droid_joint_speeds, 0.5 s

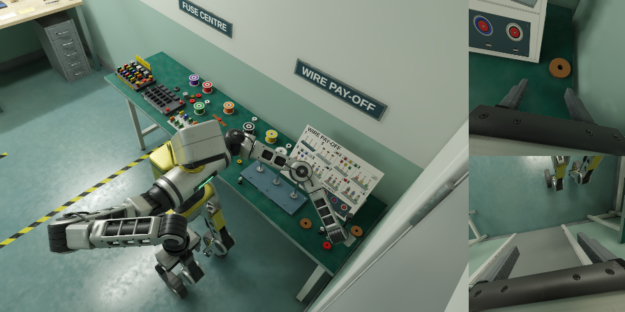R joints -4 128 40 111 -41 102 -138, 297 -274 437, 0 0 -100, 0 100 0, 110. L joints 83 23 -123 44 -110 75 117, 594 406 46, 8 66 -75, 99 -12 0, 70. Torso joints 425. Base. Camera 604 -439 1315, -41 50 -77, 74 68 4

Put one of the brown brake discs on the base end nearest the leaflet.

[0.00, 0.00, 0.00, 0.00, 0.00, 0.00, 0.00, 0.00, 0.11, 0.29, -0.06, 0.43, -0.40, -0.38, -0.23, 0.36, 0.001, 0.000, 0.000, 0.000]
